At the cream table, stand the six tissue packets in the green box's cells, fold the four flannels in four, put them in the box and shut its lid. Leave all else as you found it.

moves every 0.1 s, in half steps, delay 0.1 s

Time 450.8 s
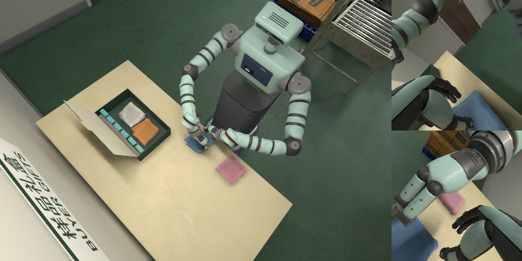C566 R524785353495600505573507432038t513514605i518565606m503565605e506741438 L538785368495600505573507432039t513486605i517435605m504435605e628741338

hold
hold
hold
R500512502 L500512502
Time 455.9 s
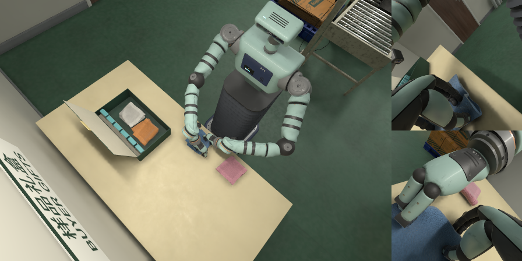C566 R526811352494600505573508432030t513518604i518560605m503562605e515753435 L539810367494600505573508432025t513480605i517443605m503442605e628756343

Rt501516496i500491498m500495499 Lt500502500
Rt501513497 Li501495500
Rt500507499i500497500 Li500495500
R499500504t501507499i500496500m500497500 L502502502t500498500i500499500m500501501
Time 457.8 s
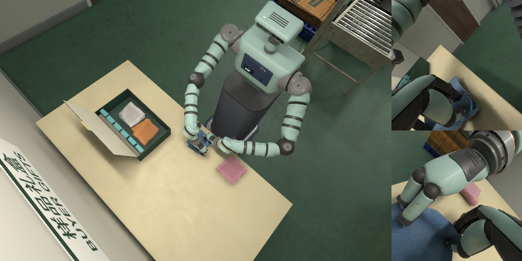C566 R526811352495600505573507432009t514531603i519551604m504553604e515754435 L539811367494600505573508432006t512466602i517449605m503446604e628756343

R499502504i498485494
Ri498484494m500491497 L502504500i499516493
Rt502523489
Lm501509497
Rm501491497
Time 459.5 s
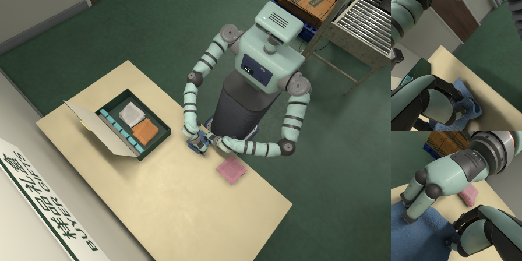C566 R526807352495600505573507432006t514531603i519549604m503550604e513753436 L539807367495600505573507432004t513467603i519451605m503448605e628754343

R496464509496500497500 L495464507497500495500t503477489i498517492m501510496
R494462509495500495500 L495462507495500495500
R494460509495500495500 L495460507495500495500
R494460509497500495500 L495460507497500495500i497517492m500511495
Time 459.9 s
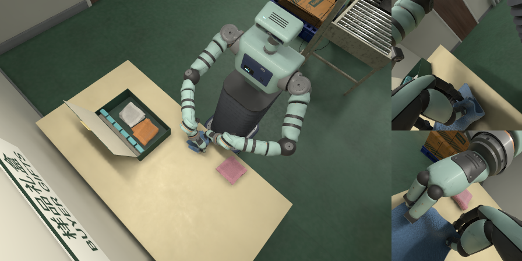C566 R524799354498600502573503432005t514532603i519549604m503550604e509751439 L538800368498600501573502432004t513467603i519451605m504449605e626749341

R494458509i497484493 L495458507
R494454511498500498500 L494454509498500498500
R492452511 L494452511t505476488i502518492
R492450511 L492450511
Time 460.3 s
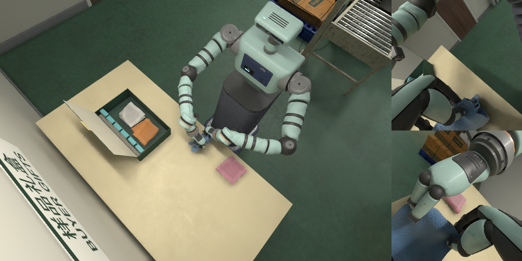C566 R523789355500600500573500432005t513532603i516550604m503550604e504747442 L536789369501600500573499432004t511467603i515451605m503450605e623742340

R492450511 L492450511
R492450511i501483493 L492452509
R494458509 L492458509t503475488
R497468507 L495466507
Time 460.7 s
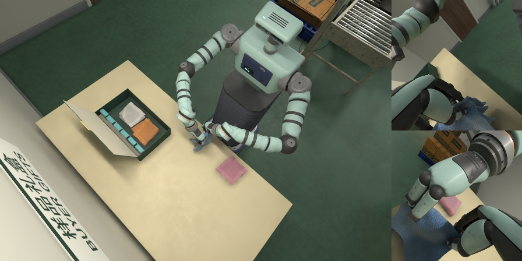C566 R521779357500600500573500432005t514532603i518550605m503550604e501742444 L534779371501600500573499432004t513467603i520452605m503450605e620736339

R497478506 L499478506
hold
hold
hold
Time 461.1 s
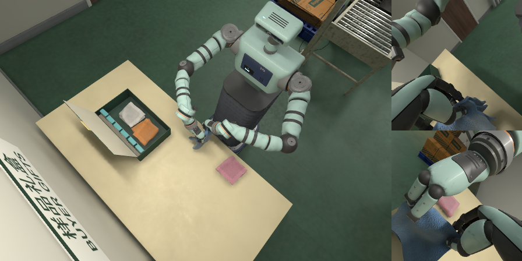C566 R520777358500600500573500432005t514532603i519549605m504550604e500741444 L534777372501600500573499432004t514467604i520452605m503450605e620734339

hold
hold
hold
hold
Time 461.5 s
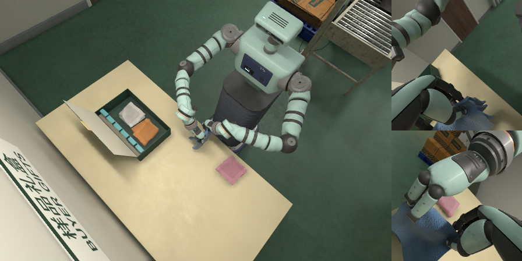C566 R520777358500600500573500432005t514532603i519549605m504550604e500741444 L534777372501600500573499432004t514467604i520452605m503450605e620735339

hold
hold
hold
hold
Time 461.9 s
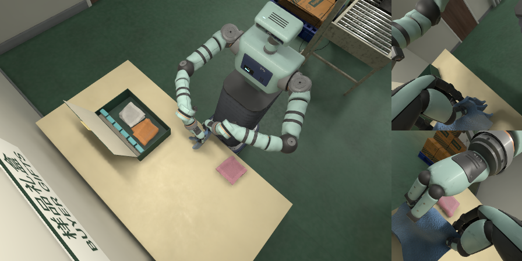C566 R520777358500600500573500432005t514532603i519549605m504550604e500741444 L534777372501600500573499432004t514467604i520452605m503450605e620735339

hold
hold
hold
hold
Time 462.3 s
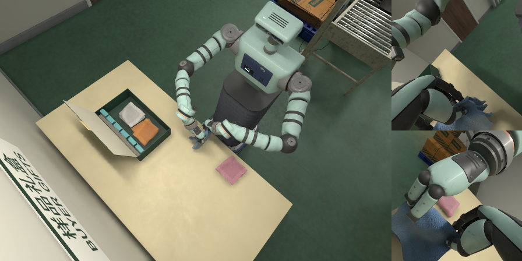C566 R520777358500600500573500432005t514532603i519549605m504550604e500741444 L534777372501600500573499432004t514467604i520452605m503450605e620735339

hold
hold
hold
hold
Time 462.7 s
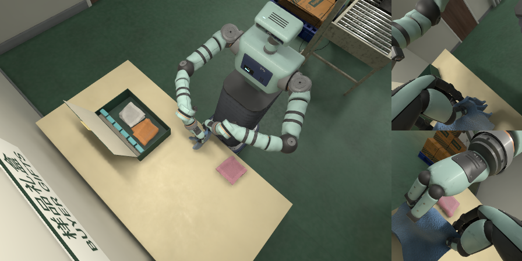C566 R520777358500600500573500432005t514532603i519549605m504550604e500741444 L534777372501600500573499432004t514467604i520452605m503450605e620735339

hold
hold
hold
hold
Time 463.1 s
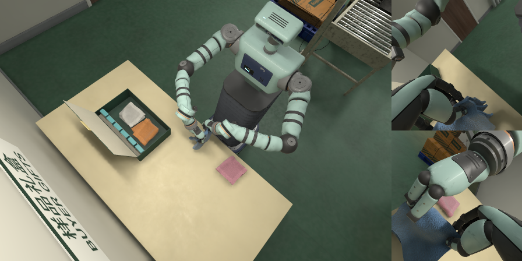C566 R520777358500600500573500432005t514532603i519549605m504550604e500741444 L534777372501600500573499432004t514467604i520452605m503450605e620735339

hold
hold
hold
hold
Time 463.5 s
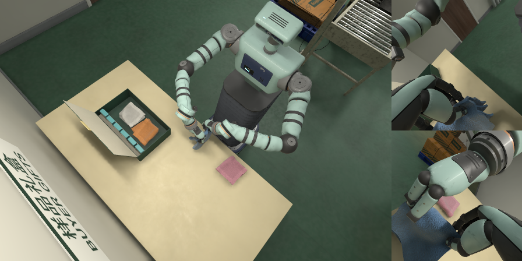C566 R520777358500600500573500432005t514532603i519549605m504550604e500741444 L534777372501600500573499432004t514467604i520452605m503450605e620735339

hold
hold
hold
hold
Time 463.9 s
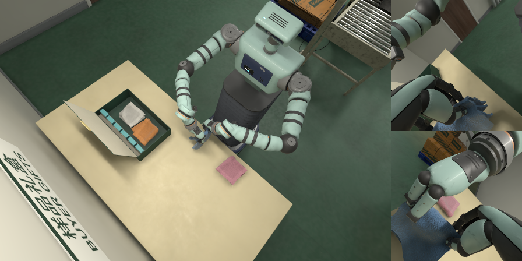C566 R520777358500600500573500432005t514532603i519549605m504550604e500741444 L534777372501600500573499432004t514467604i520452605m503450605e620735339

R497486506 L497486506
R494474511 L492476509
R489464514 L490464512
R484456517 L486456518
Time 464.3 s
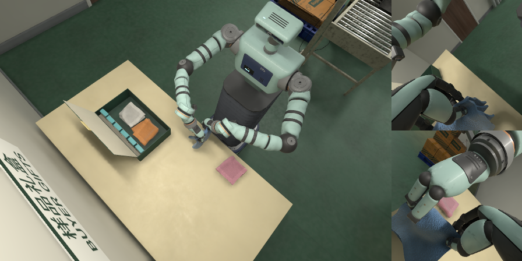C566 R519774359500600500573500432005t514532603i519549605m504550604e499740444 L532774372501600500573499432004t514467604i520452605m503450605e619733339

R484450519 L482452519
R482452519 L482452519
R480458521 L479458523
R477464524 L477464524
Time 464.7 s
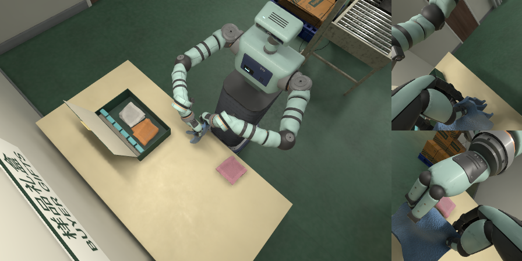C566 R515764362500600500573500432005t514532603i519549605m504550604e496735447 L528764376501600500573499432004t514467604i520452605m503450605e614727341

R474468528e484478517 L475468526
R475472526 L475472526
R482476521 L482478521
R487484516 L489484516
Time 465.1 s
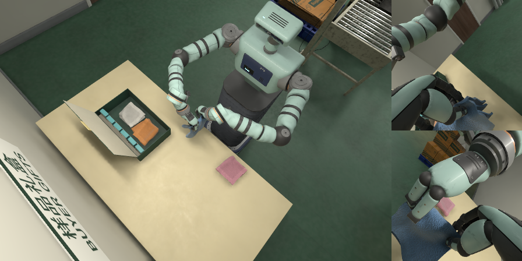C566 R509758368500600500573500432005t514532603i519549605m504550604e493731452 L523758382501600500573499432004t514467604i520452605m503450605e608723344

R494490509 L495490507
hold
hold
hold
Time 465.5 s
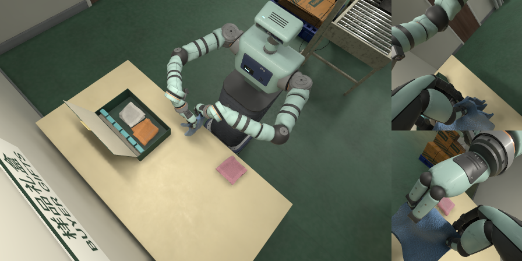C566 R508756369500600500573500432005t514532603i519549605m504550604e492730453 L521757383501600500573499432004t514467604i520452605m503450605e606722345

hold
hold
R504498501
L504498501
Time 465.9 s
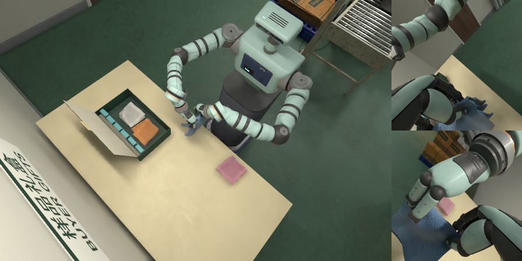C566 R508756369500600500573500432005t514532603i519549605m504550604e492730453 L521757383501600500573499432004t514467604i520452605m503450605e606722345

hold
hold
hold
hold
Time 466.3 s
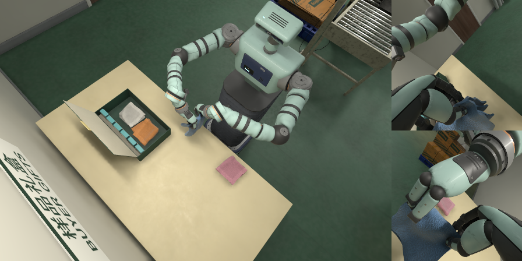C566 R508757369500600500573500432005t514532603i519549605m504550604e492730453 L521757383501600500573499432004t514467604i520452605m503450605e606722345

B502496500
B507488500
B514479500
B520470500
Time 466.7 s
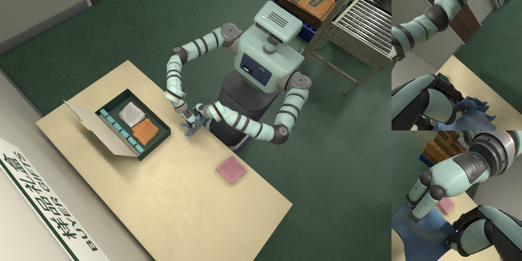C566 R506756369499600500573501432005t514532603i519549605m504550604e489730454 L519756383500600500573500432004t514467604i520452605m503450605e603722345

B525462500
B529455501
B531451501
B533448500
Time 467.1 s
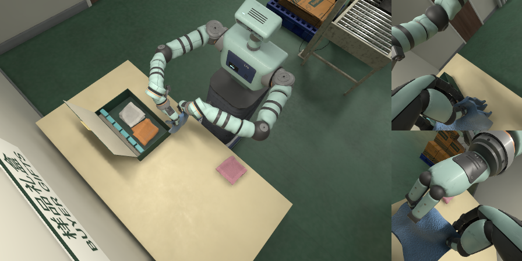C566 R480757374500600500573500432005t514532603i519549605m504550604e464730458 L493757387501600500574499432004t514467604i520452605m503450605e578722350

B535446500
B535445500
B534448500
B531452500
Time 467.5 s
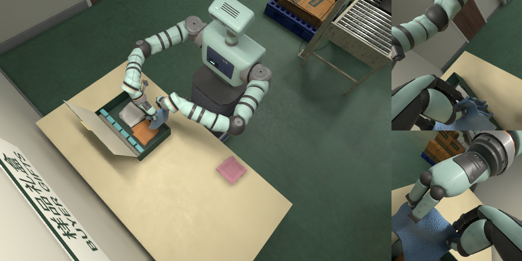C566 R456757378500600500573500432005t514532603i519549605m504550604e443730462 L469757392501600500574499432004t514467604i520452605m503450605e557722354

B527457500
B523463501
B519472501
B513481500
